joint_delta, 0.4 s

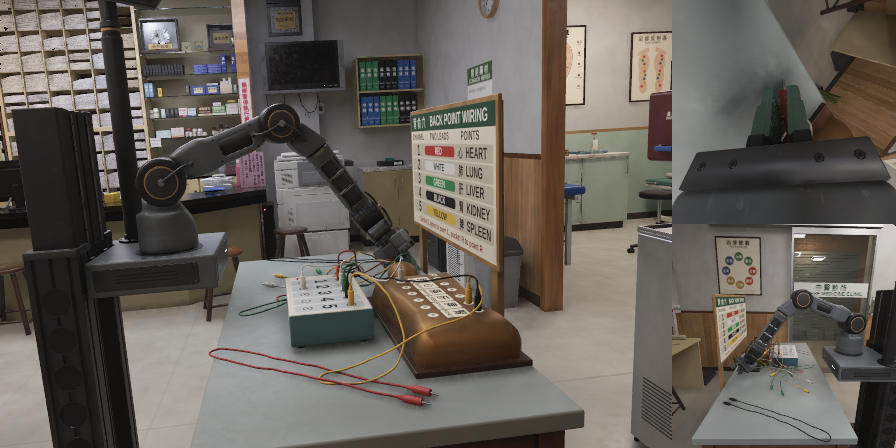R joints -9 61 84 -85 24 -158, 671 16 32, 55 -32 -77, 70 -33 64, 11. Torso joints 546. Base. Camera 323 -1284 390, 11 98 -16, 99 -12 -6

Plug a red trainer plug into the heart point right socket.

R482467532491490494489 B500500500
